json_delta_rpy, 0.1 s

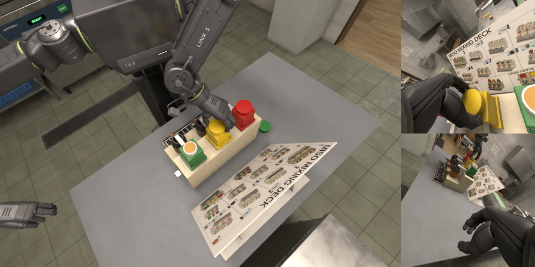R 448 -450 201, 0 0 -100, 34 94 0, 22, tips 13 22 104, 20 57 105, 6 56 105, -9 34 55, -18 33 50. L 432 112 244, 0 0 -100, -67 -75 0, 50, tips 13 -8 105, 20 -71 105, 5 -71 105, -8 -34 55, -18 -33 50. Base. Camera 705 -6 750, -47 10 -88, 39 91 -10

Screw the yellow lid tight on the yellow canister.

{"left": {"rotation": {"roll": -0.2, "pitch": 0.4, "yaw": -12.3}, "grip": 0.60, "thumb": {"thumb_x": 0.1, "thumb_y": 2.3, "thumb_z": 0.0}, "index": {"index_x": -1.0, "index_y": 2.1, "index_z": 0.0}, "middle": {"middle_x": 0.0, "middle_y": 2.8, "middle_z": -0.2}}}
